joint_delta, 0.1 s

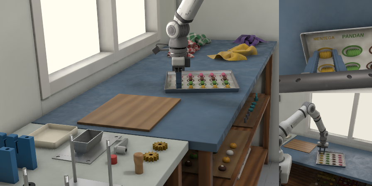R joints 45 53 93 0 34 -40, 471 -412 18, 0 0 -100, -10 -100 0, 31. Torso joints 543. Base. Camera 609 1238 490, 1 -96 -29, -100 0 -5

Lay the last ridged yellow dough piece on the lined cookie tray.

R500500500500500500509
